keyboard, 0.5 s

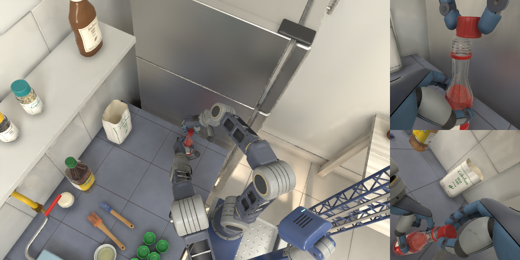R 93 1095 585, 0 100 0, -95 0 32, 20, tips 13 20 104, 20 52 106, 6 53 105, -9 36 47. L 97 1212 582, 58 61 54, 68 0 -73, 38, tips 15 -18 104, 19 -70 107, 5 -68 105, -9 -36 47. Camera 2022, 9 88 47, 99 -10 0

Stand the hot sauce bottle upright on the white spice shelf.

R> a6 f6 w3 x15 L> x15 thumb -2 0 0
